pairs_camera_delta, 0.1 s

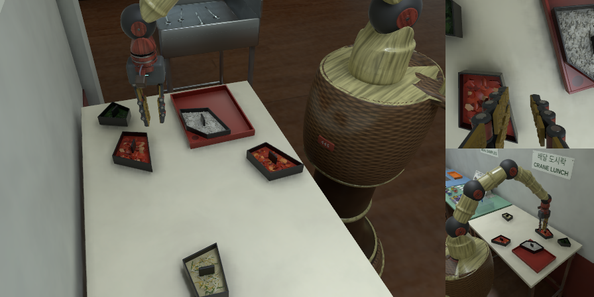R -197 -93 1042, 0 74 68, 100 -4 4, 29. Base. Camera 745, 0 -74 -67

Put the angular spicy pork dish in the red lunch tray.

position x=-41 y=+21 z=-14 rotation rx=-0.5 ry=+2.7 rz=+3.7 | base forward=+0 left=+0 turn_left=+0.0
